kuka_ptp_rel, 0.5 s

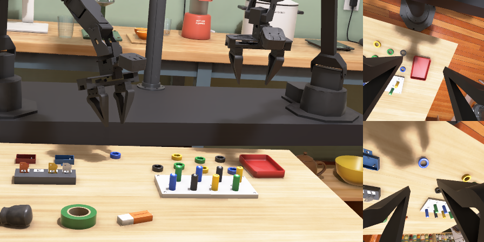R joints 44 3 122 -5 37 16, 345 -211 91, 26 18 -95, -52 85 2, 44. L joints 51 21 74 2 88 47, 337 113 192, -6 2 -100, 7 100 2, 66. Camera 1632 -449 480, -92 28 -28, 27 96 9

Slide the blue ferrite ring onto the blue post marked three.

R: PTP_REL {A1 0.57, A2 4.28, A3 4.82, A4 -2.86, A5 -11.31, A6 -0.35}
